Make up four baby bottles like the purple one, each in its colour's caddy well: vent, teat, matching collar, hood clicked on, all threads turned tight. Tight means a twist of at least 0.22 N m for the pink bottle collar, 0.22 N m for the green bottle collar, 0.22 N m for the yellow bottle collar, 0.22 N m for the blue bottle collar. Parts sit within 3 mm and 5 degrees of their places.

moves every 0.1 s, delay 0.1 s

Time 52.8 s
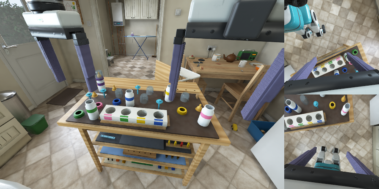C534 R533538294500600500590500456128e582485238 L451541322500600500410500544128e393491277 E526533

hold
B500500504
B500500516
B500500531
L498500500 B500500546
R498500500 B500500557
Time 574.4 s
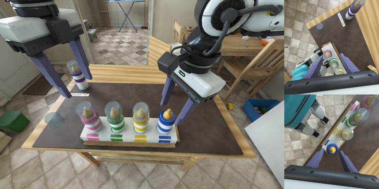C547 R523574299490599502450493586066e601503279 L456556310500600499537501593075e390511277 E500546

R514481498512459515500 L559510492e540488522
R516487497514459514500 L559510492
R518496496517459514500 L559510492500499499500
R516507497519460514500 L560510492
R511516498522462513500 L560510492
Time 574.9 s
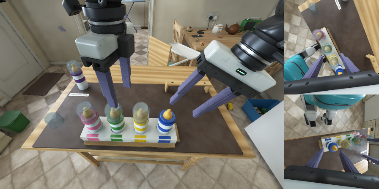C547 R532567298459591508412458523069e624518263 L488561305499600499535501594075e413503288 E500546

R506521499525463512500 L558509492
R503524500527465512503 L555509492501499499500
R501524500528467511500 L548508493
R499522500529470510500 L536506495
R498520501529473510500 L524504497
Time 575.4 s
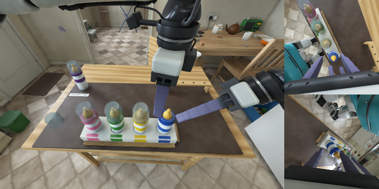C547 R534579297433574512434449445072e635535242 L517566300499600500534501594075e440502293 E500546

R498518501529476509500 L513502499
R499517500529479508500 L505501500
R499515500529481508500
R499512501528482508503 L500500500
R499508500523486506500
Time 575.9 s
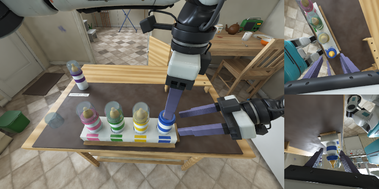C547 R533589298416551515475488404072e637539231 L522567300500600500534500594075e447503292 E500546

R499504500513493503500
R499501500505498500500
R500500500 L500500500
hold
R500500500500499500500
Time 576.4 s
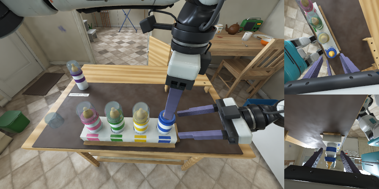C547 R533590298414548516481499402075e637540230 L522567300500600500534500594075e447503292 E500546

hold
hold
hold
R491505501501500500500 L500511499
R481510503 L500523499
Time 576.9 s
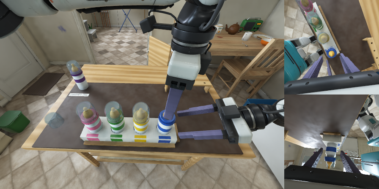C547 R532590298413548516482500402075e637540231 L522567300500600500534500594075e447503293 E500546

R475513505e496504527 L500530500
R475513505500501500500 L500531500
R481510504 L500526500
R488507501500500500474 L500519500500500500465
R495503501 L501510500
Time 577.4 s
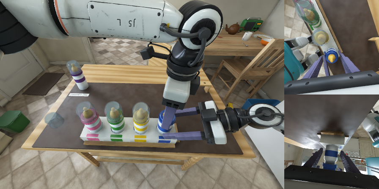C547 R520597300413547516482500402075e635542244 L522583300500600500534500594075e447509295 E500546

L500504500
R500500500
hold
hold
R500500499500500500496
hold
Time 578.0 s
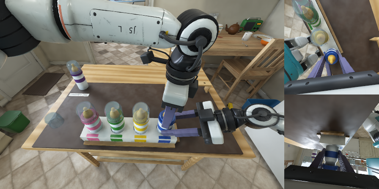C547 R520597300413547517481500402052e634543244 L522584300500600500534500594056e447510296 E500546

hold
L500500500500523500500
L500500500500547500500
L500500501500557500500
L500500501500557500500
L500500501500557499500
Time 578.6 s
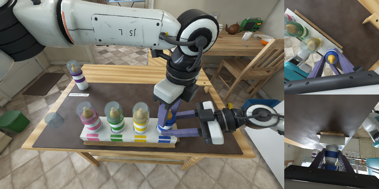C547 R520597300413547517481500402052e634543244 L522584299499600499585501552056e447514297 E500546

L500500501500558499500
L500500501500558500500
L500500501501557500500
L500500500500557499500
L500500500500557499500
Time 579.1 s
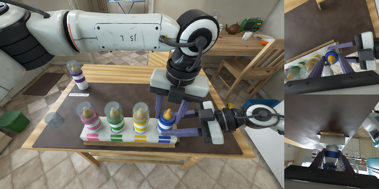C547 R520597300413547517481500402052e634543244 L522584300499600500586501449056e447520299 E500546

L501500501500557499500
L501500501500558500500
L501500500500558500500
L501500500500557499500
L501500500499557499500
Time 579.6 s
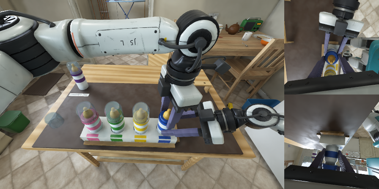C547 R520597300413547517481500402052e634543244 L522584300499600501506501400056e447523299 E500546

L501500500499557500500
L501500500500557500500
L500500500500558500500
L500500500499558500500
L500501500499557500500
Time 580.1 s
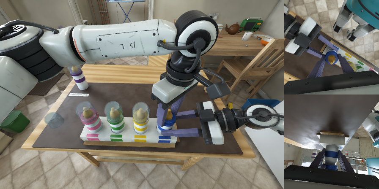C547 R520597300413547517481500402052e634543244 L522584300500600501415500447056e447526300 E500546

L500501500500557500500
L500500500500556500500
L500500500500548500500
L500500500500538500500
L500500500500534500500
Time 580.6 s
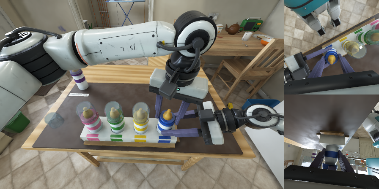C547 R520597300414547517481500402052e634543244 L522584300500600500414500551056e447529300 E500546

L500500500500533500500
L500500500500533500500
L500500500500531500500
L500500500500519500500
hold
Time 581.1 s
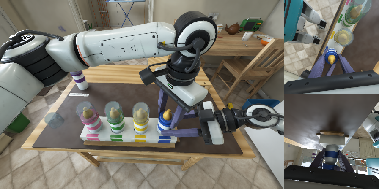C547 R520597300414547517481500402052e634543244 L522584300500600500453500588056e448530300 E500546

L500500500500501500500
hold
hold
L500500500500500500511
hold
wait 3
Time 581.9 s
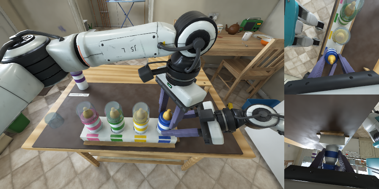C547 R520597300413547517482501402052e634543244 L522584300500600500458500591067e448530300 E500546

hold
L500500500500496500500
L500500500500479500500
L500500500500460500500
L500500500500451500500
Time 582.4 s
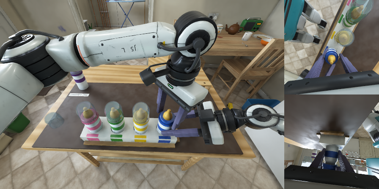C547 R520597300413547517482501402052e634543244 L522584300500600500440500580067e448530300 E500546

L499500500500450500500
L499500500500450500500
L500500500500450500500
L501500500500450500500
L501500500500449500500
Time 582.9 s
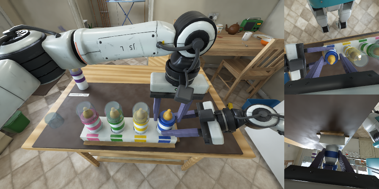C547 R520597300413547517482501402052e634543244 L522584300500600500401500488067e447527300 E500546

L500500500500449500500
L500500500500453500474
L500500500500471500500
hold
hold
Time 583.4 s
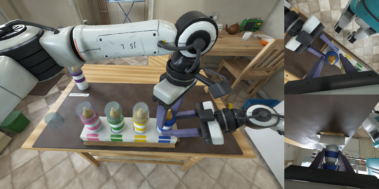C547 R520597300413547517482501402052e634543244 L522584300500600500428500431067e447526300 E500546

hold
hold
hold
hold
L500500500500523500500
L500500500500546500500
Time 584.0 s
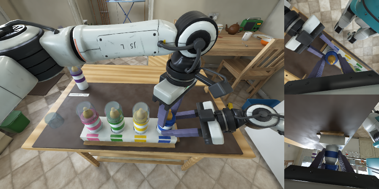C547 R520597300413547517481500402052e634543244 L522584300500600500419500442055e447526300 E500546

L500500500500554499500
L500500500500555499500
L500500501500555500500
L500500501500554500500
L500500500500546500500
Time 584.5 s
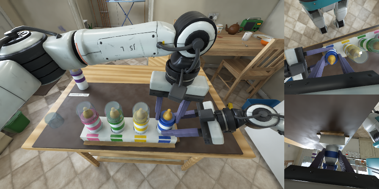C547 R520597300414547517481500402052e634542244 L522585300500600500405500530055e447528300 E500546

L500500500500538500500
L500500500500534500500
L500500500500533500500
L500500500500533500500
L500500500500531500500
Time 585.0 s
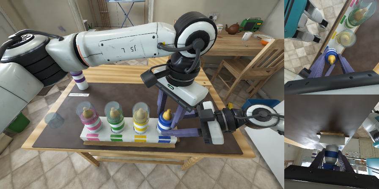C547 R520597300414547517481500402052e634543244 L522585300500600500452500588055e448530300 E500546

L500500500500519500500
hold
hold
L500500500500500500511
hold
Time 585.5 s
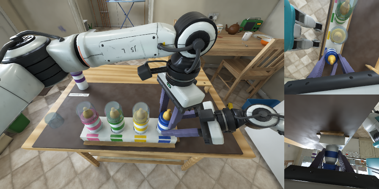C547 R520597300413547517481500402052e634543244 L522585300500600500467500595055e448530300 E500546

hold
hold
L500500500500496500500
L500500500500478500500
L500500500500458500500
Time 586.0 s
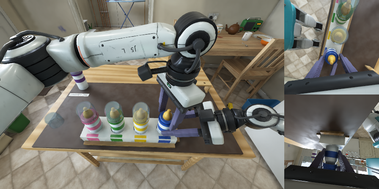C547 R520597300413547517482501402052e634543244 L522585300500600500455500589066e448530300 E500546

L500500500500449500500
L500500500500447500500
L500500500500447500500
L500500500500447500500
L500500500500447500500
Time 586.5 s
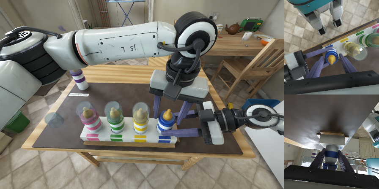C547 R520597300413547517482501402052e634543244 L522585300500600500401500511066e447528300 E500546

L500500500500447500500
L500500500500447500500
L500500500500447500500
L500500500500448500500
L500500500500448500500
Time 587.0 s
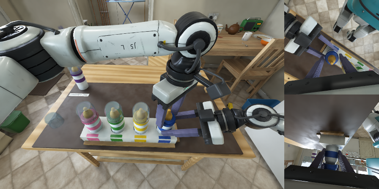C547 R520597300413547517482501402052e634543244 L522585300500600500429500429066e447526300 E500546

L500500500500447500500
L500500500500450500474
L500500500500469500500
hold
hold
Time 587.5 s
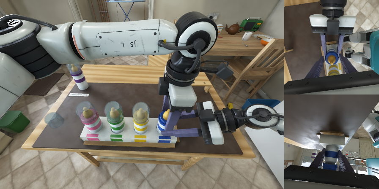C547 R520597300413547517482501402052e634543244 L522585300500600500499500400064e447524299 E500546

hold
hold
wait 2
L500500500500522500500
L500500500500545499500
L500500501500554499500
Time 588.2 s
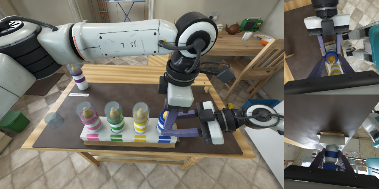C547 R520597300414547517481500402052e634543244 L522585300500600500466500406055e447525300 E500546

L500500501501554500500
L500500501501554500500
L500500500500555500500
L500500500500555499500
L500500500500555499500
